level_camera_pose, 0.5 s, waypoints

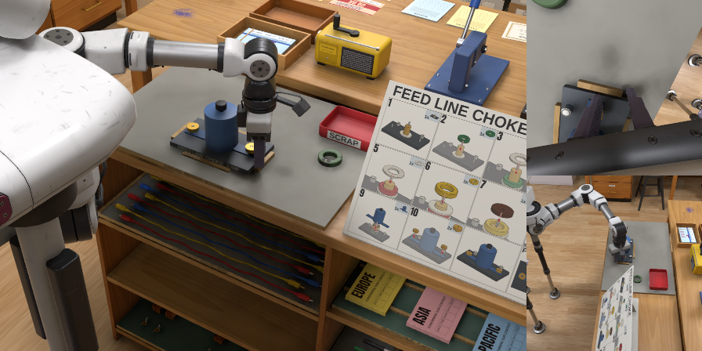R 8 877 1177, 1 100 1, -5 1 -100, 36. Base. Camera 929, 1 62 78, 100 -2 0
R502719544501600501495501400036 B500500500

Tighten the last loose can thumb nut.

R493719546501600501496501400036
